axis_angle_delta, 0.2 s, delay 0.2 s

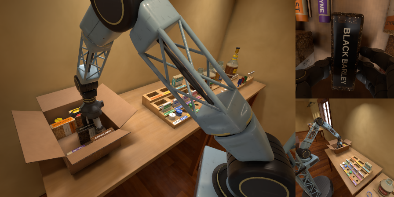R 717 -129 61, -1 0 -100, 91 -42 -1, 36, tips 0 -32 177, 30 38 178, 0 27 179, -30 38 178. Base. Camera 231 338 667, 32 -78 -54, -91 -40 5

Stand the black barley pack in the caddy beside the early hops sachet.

position: 0.1 0.2 1.2; gripper: 2.0; thumb: 0.0 0.9 -0.3; index: 0.0 0.0 0.0; middle: 0.0 -1.3 -0.4; ring: 0.0 0.0 0.0
base: 0.0 0.0 0.0
